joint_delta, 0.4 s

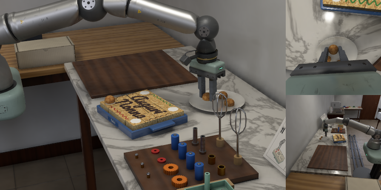R joints 17 69 -25 40 26 73 -57, 701 -301 851, 4 2 -100, -39 92 0, 33. Torso joints 487. Base. Camera 112 -1575 1441, 26 89 -38, 95 -30 -5

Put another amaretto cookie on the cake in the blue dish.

R508350514767474397339499 B500500500
